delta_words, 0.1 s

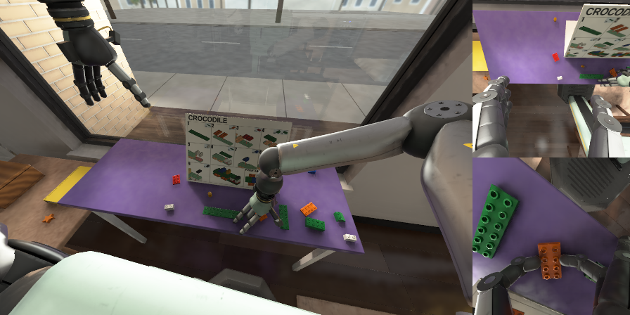R 95 608 257, 0 100 0, -86 0 -50, 26, tips 0 -24 128, 23 101 131, 0 20 129, -23 101 131. L -310 201 397, 0 100 0, 98 0 -21, 126, tips 0 76 145, 23 -74 147, 0 -74 147, -23 -74 147. Base. Camera 610, 0 73 68, 100 0 0

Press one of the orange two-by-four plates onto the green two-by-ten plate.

R up 2 close 15t500503500i500495504m500495499r500495504 L right 0 tipaway 0 B500500500
